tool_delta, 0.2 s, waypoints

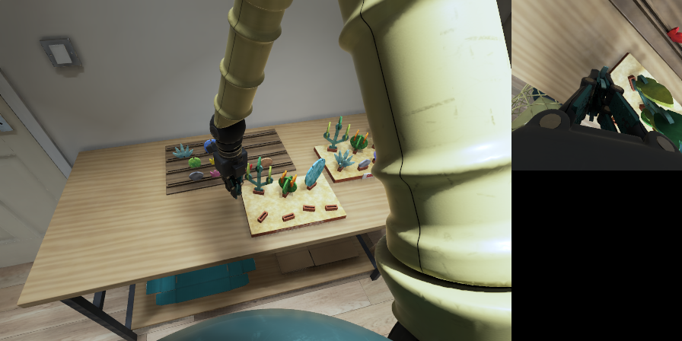R -69 584 503, -1 100 0, 81 0 59, 4. Base. Camera 701, 0 71 70, 100 0 0

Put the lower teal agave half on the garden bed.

R491510498500500518496 B500500500
